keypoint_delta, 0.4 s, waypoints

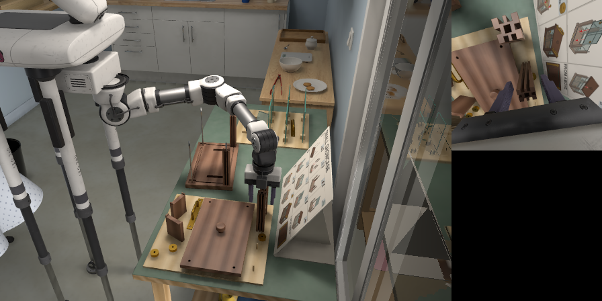R 107 820 961, 0 100 -1, 98 0 -19, 58. Base. Camera 965, -1 55 84, 100 1 0

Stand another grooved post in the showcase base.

R499500499540499494464499509 B500500500
